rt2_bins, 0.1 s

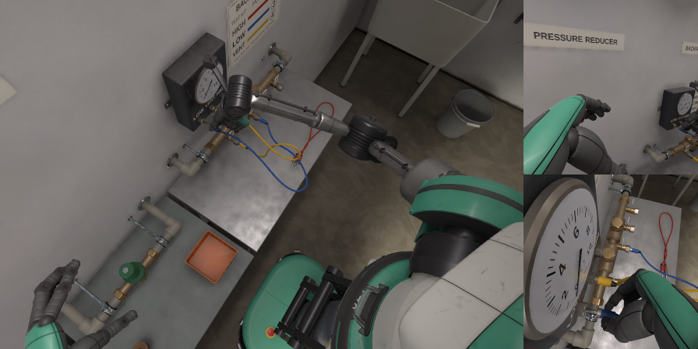R 587 -214 296, 43 42 -80, -10 -85 -51, 1, tips 12 35 125, 16 58 126, 6 45 64, -10 42 57, -21 41 52. L 458 224 488, 21 -73 -65, -91 9 -40, 96, tips 15 12 123, 21 -106 124, 4 -106 125, -13 -107 122, -28 -104 102. Base. Camera 273 119 990, 17 -37 -91, -83 -55 7

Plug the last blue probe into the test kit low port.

0 128 129 126 128 122 124 255 129 127 128 128 129 128 128 128 128 128 128 128 128 128 128 128 128 128 128 128 128 0 128 128 128 128 128 128 128 128 128 128 128 128 128 128 128 128 128 128
